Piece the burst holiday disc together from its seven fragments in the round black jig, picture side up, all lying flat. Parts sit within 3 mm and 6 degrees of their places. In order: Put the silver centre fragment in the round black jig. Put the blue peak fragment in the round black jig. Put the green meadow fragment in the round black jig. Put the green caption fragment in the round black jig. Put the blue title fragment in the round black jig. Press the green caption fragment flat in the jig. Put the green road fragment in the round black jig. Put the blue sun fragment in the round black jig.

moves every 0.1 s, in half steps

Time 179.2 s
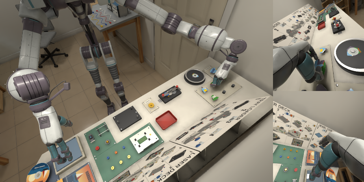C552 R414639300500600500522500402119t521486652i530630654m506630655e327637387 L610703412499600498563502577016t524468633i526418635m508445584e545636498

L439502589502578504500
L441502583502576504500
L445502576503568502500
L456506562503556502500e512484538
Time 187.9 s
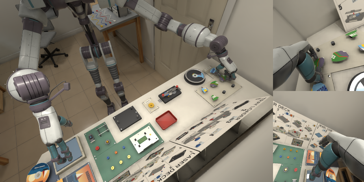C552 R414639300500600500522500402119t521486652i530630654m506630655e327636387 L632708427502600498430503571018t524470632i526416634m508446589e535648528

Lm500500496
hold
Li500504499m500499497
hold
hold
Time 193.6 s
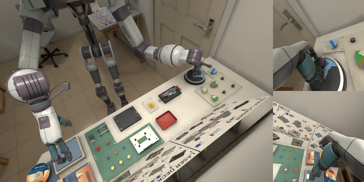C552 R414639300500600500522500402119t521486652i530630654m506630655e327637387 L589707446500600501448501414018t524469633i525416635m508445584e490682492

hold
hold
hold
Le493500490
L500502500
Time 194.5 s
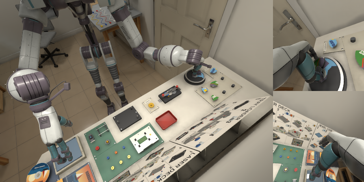C552 R414639300500600500522500402119t521486652i530630654m506630655e327637387 L589707446500600502448501414018t524469633i525416635m508445584e488682490

hold
hold
L500500500t500499500i500503499
Lt500499500i500501500
Lt500501500i500499500
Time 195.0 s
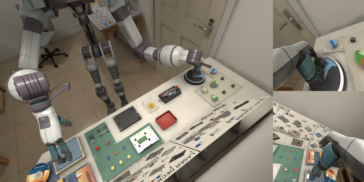C552 R414639300500600500522500402119t521486652i530630654m506630655e327637387 L589707446500600502448501414018t524469633i525416635m508445584e488682490

hold
Lt500502500i500499500
Lt500502500i500497500m500500501
Lt500503500i499496500m500501505
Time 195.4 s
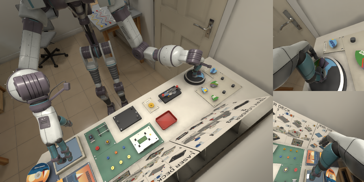C552 R414639300500600500522500402119t521486652i530630654m506630655e327637387 L589707446500600502448501414021t524471633i525414635m508445585e488682490

Lm500501506
hold
Li500499500
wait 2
L500488500t501503500i500497500m500500501e497500490
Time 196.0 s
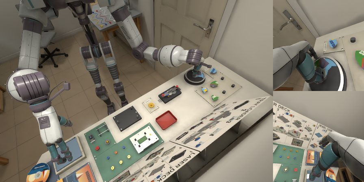C552 R414639300500600500522500402119t521486652i530630654m506630655e327637387 L589707446500600502448501414024t524473633i525411635m508446590e488682490

L500478497500502500500t501504500m500500502e494500481
L504476484500514500500t500503500e488500476
L507484466500532500500t500501500m500500502e480502476
L514490446500552500500t500499500e481504486
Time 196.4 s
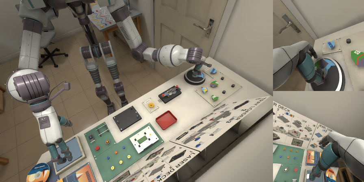C552 R414639300500600500522500402119t521486652i530630654m506630655e327637387 L590703443500600501440501420029t524476633i525408635m508446592e486682486

L517496431501566498500
L520500421500576497500
L522502415500584497500
L523502410498588499500
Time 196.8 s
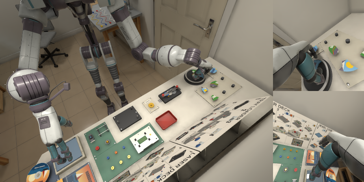C552 R414639300500600500522500402119t521486652i530630654m506630655e327637387 L593703428501600502409502459028t524475633i525408635m508446593e488682490

L523502410498588499500e548486549
L524500409496588499500
L523502410496588499500
L524502409494588501500
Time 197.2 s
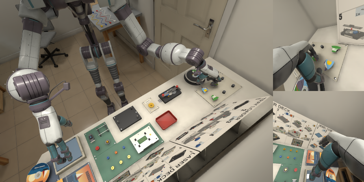C552 R414639300500600500522500402119t521486652i530630654m506630655e327637387 L598703409502600502402502518028t524475633i525408635m508446593e499678497

L523502410496588502500
L522498415496584502500
L522500422496576499500
L518504437494562501500
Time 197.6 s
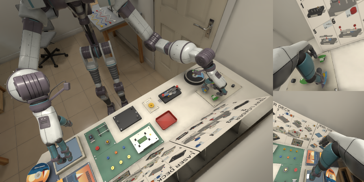C552 R414639300500600500522500402119t521486652i530630654m506630655e327637387 L602703394502600501423501564028t524475633i525408635m508446593e514669498

L514508453496546502500
L506506475496526502500
L501504491
hold
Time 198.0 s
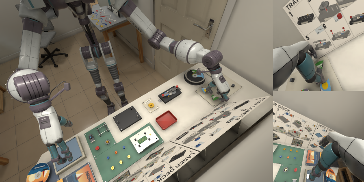C552 R414639300500600500522500402119t521486652i530630654m506630655e327637387 L604704385502600499444502583028t524475633i525408635m508446593e520664496

hold
L500500500
L501502498
L505506496
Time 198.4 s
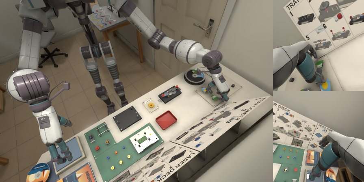C552 R414639300500600500522500402119t521486652i530630654m506630655e327637387 L604704385501600498443503582028t524475633i525408635m508446593e520664496

L505510496
L504512498
L500514500
L500516500
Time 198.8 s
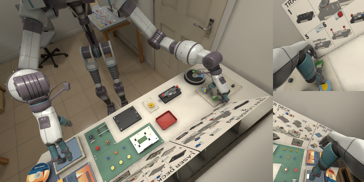C552 R414639300500600500522500402119t521486652i530630654m506630655e327637387 L605706385501600498443502582028t524475633i525408635m508446593e520664495

L500514500
hold
hold
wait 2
L502502501
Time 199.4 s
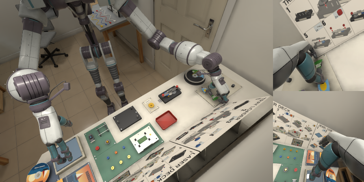C552 R414639300500600500522500402119t521486652i530630654m506630655e327637387 L605708385501600498443503582028t524475633i525408635m508446593e520664495

hold
hold
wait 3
Lt500497500i500504500
Lt500493500i501507500
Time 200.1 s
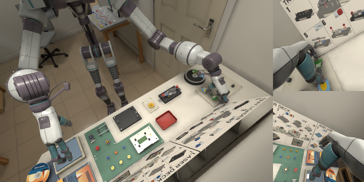C552 R414639300500600500522500402119t521486652i530630654m506630655e327637387 L605708385501600498443503582027t524475633i525409635m508446593e520664495

Lt500490500i501510500
Lt500495501i500501500
Lt500500499i500501499m500500499
Lt500500499i500501499m500500496
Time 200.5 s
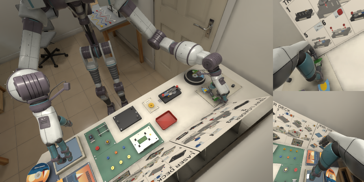C552 R414639300500600500522500402119t521486652i530630654m506630655e327637387 L605708385501600498443503582017t524468633i525414635m508446593e520664495

Lt500499499i501504499
Lt500502501i500500501m500500501
Lt500501501
Lt500499500i500501500
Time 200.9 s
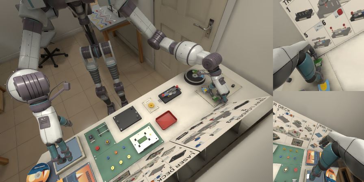C552 R414639300500600500522500402119t521486652i530630654m506630655e327637387 L605708385501600498443503582017t524469633i526416635m508446592e520664495

Lt500496499i500504499m500500498
Lt500499500i500501500m500500501
hold
Lt500498499i500502499m500499500
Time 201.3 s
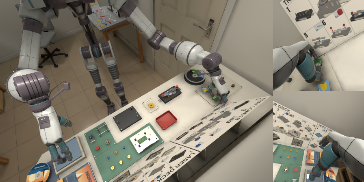C552 R414639300500600500522500402119t521486652i530630654m506630655e327637387 L605708385501600498443503582015t524467633i526417635m508446592e520664495

Lt500497499m500500497
L500500500i500503499m500501496
Lm500500496
L500498500m500500496
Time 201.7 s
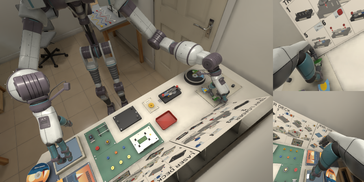C552 R414639300500600500522500402119t521486652i530630654m506630655e327637387 L605708385501600498443502582014t524467633i526417635m508446589e520664495

hold
L500496500t500497499m500500497
L500492500
L500486500
